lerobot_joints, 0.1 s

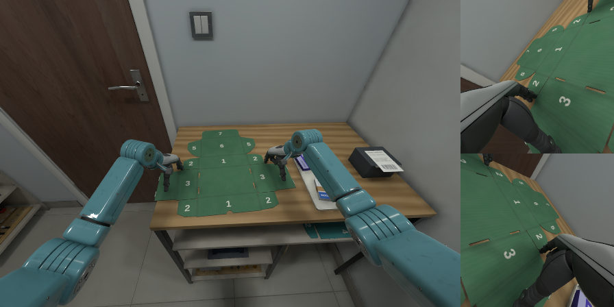R joints 54 15 -25 62 34 -69 -11, 649 -204 17, -9 -4 -100, 90 41 -10, 72, tips 15 -12 123, 15 106 123, 6 43 75. L joints 46 15 -22 77 25 -75 2, 619 201 19, -9 3 -100, -96 27 9, 96, tips 15 12 123, 21 -106 124, 4 -109 125. Torso joints 268. Base. Head -2 42. Camera 167 -3 549, 74 -3 -67, -4 -100 0
{"right_j1.pos": 54.4, "right_j2.pos": 15.1, "right_j3.pos": -25.4, "right_j4.pos": 61.7, "right_j5.pos": 34.1, "right_j6.pos": -69.1, "right_j7.pos": -11.1, "right_grip.pos": 75, "right_thumb_x.pos": 15.2, "right_thumb_y.pos": -12.3, "right_thumb_z.pos": 123.0, "right_index_x.pos": 14.8, "right_index_y.pos": 106.0, "right_index_z.pos": 123.4, "right_middle_x.pos": 6.2, "right_middle_y.pos": 43.2, "right_middle_z.pos": 74.5, "left_j1.pos": 46.2, "left_j2.pos": 15.4, "left_j3.pos": -22.4, "left_j4.pos": 76.6, "left_j5.pos": 24.9, "left_j6.pos": -74.8, "left_j7.pos": 2.3, "left_grip.pos": 100, "left_thumb_x.pos": 15.2, "left_thumb_y.pos": 12.0, "left_thumb_z.pos": 123.1, "left_index_x.pos": 20.9, "left_index_y.pos": -106.3, "left_index_z.pos": 124.0, "left_middle_x.pos": 3.7, "left_middle_y.pos": -108.6, "left_middle_z.pos": 124.6, "t1.pos": 268.2, "forward.pos": 0.0, "left.pos": 0.0, "turn_left.pos": 0.0, "pan.pos": -2.2, "tilt.pos": 42.2}

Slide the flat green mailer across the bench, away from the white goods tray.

{"right_j1.pos": 48.5, "right_j2.pos": 18.0, "right_j3.pos": -24.9, "right_j4.pos": 73.1, "right_j5.pos": 33.1, "right_j6.pos": -73.1, "right_j7.pos": -6.1, "right_grip.pos": 75, "right_thumb_x.pos": 15.0, "right_thumb_y.pos": -12.0, "right_thumb_z.pos": 123.1, "right_index_x.pos": 15.0, "right_index_y.pos": 105.7, "right_index_z.pos": 124.2, "right_middle_x.pos": 6.1, "right_middle_y.pos": 43.0, "right_middle_z.pos": 74.2, "left_j1.pos": 42.2, "left_j2.pos": 17.2, "left_j3.pos": -22.0, "left_j4.pos": 83.2, "left_j5.pos": 25.3, "left_j6.pos": -77.3, "left_j7.pos": 3.3, "left_grip.pos": 100, "left_thumb_x.pos": 15.1, "left_thumb_y.pos": 11.9, "left_thumb_z.pos": 123.1, "left_index_x.pos": 21.2, "left_index_y.pos": -105.6, "left_index_z.pos": 124.3, "left_middle_x.pos": 4.1, "left_middle_y.pos": -106.1, "left_middle_z.pos": 125.3, "t1.pos": 268.0, "forward.pos": 0.0, "left.pos": -0.2, "turn_left.pos": 0.0, "pan.pos": -2.3, "tilt.pos": 42.2}
